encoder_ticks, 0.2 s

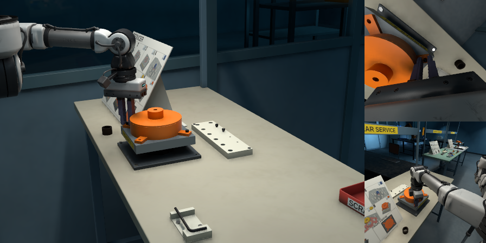R joints -96 95 92 126 -92 -86 102, 569 214 84, 0 1 -100, -75 66 0, 13. Torso joints 674. Base. Camera 263 -946 490, 36 87 -33, 92 -39 -3
960,3125,3092,3478,997,1070,3203,13,674,0,0,2048

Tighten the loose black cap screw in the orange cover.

960,3132,3097,3479,994,1079,2896,13,674,0,0,2048
